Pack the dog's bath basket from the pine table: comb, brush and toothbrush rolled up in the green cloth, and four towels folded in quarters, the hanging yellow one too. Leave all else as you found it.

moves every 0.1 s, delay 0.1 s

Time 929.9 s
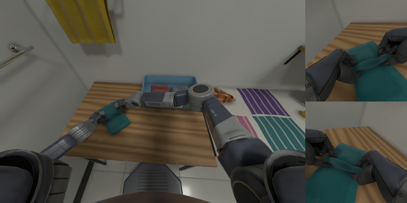C552 R445647343467591476437498578001t517536624i516560625m507545563r490543556l478542551e551576316 L427647328530591528565502424001t516464623i516441625m507455563r490457556l478458551e385591229 E500552

R501491499 L501491500501500501500
R501488499 L501488499
R501485499i502489496 L501485499t501489496
R501483498500501500500e502489503 L501484499e494490504
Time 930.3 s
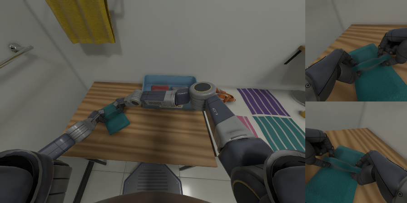C552 R445643343467591477437497578001t517536624i516559624m507545563r490543556l478542551e552575316 L428643328529591528565503424001t516464623i516441624m507455563r490457556l478458551e385590229 E500552

R502481499501503501500i501489496e503486503 L502482500501502500500e493487504
R504479499501504501500e506486503 L502479501501503501500e492485504
R506476499501505501500e508486502 L504475502501504501500e492484507
R508473499501505501500e510486502 L505473503501504501500e492483508
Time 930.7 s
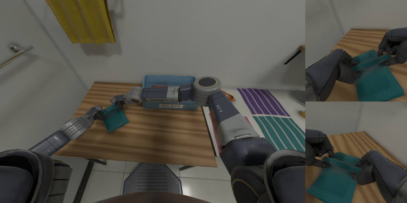C552 R446635343465591479441496581001t516536623i516559624m507545563r490543556l478542551e554569317 L428634329529591528562505422000t516464623i516441624m507455563r490457556l478458551e382584230 E500552

R509473499501505501500e511486502 L506473503502504501500e493483509
R510474498501505501500 L507474503502504501500
R512477497501507500500 L509476502501506501500
R514478497502509500500 L511478502502508501500
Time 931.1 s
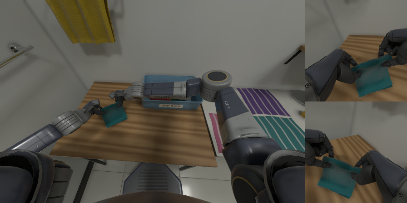C552 R450623343462591484448493585001t516536623i516559624m507545563r490543556l478542551e559563318 L431623330530591528557507418000t516464623i516441624m507455563r490457556l478458551e379577234 E500552

R517479496502510501500 L514479502502508500500
R520480494502510501500e517490499 L516480502502508500500
R522482493502510501500 L519481502502508501500e497486515
R524483493502510501500 L521482502502508501500
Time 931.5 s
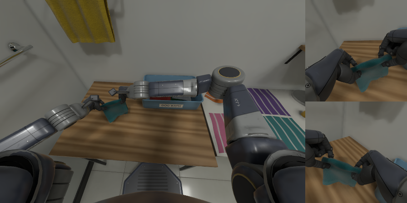C552 R457613341459591493462490592001t515537623i516559624m507545563r490543556l478542551e566558318 L437613331532591527546510412000t517464623i516441624m507455563r490457556l478458551e377570237 E500552

R525484494502510501500 L522485502502508501500
R527489493501509501500 L523489501502508501500
R528491494501508500500 L525490501502508501500
R529493495501507500500 L527492501501507500500e501498525
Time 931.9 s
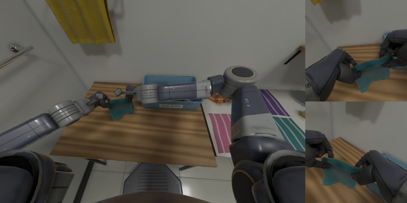C552 R468609339457590501476487596000t515537623i516559624m507545563r490543556l478542551e574557316 L446608332534591526535513407000t517464623i516441624m507455563r490457556l478458551e376567245 E500552

R532493495501506500500 L530493502501505500500e502500532
R535494495501506500500 L533493501501505500500e506502537
R536494496501506500500e528494487 L536494501501506500500e510504540
R538495496500506500500e529494485 L537495501501506500500e513503542
